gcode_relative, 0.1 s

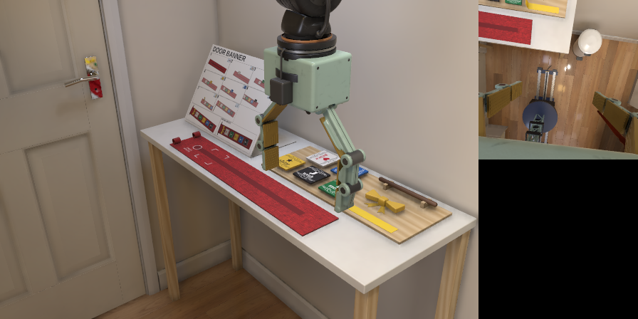R 687 -161 264, 0 0 -100, 0 -100 0, 176. Base. Camera 171 -730 699, 50 74 -44, 82 -57 -4

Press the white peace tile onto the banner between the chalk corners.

G91 G1 X-0.2 Y0.0 Z-0.2
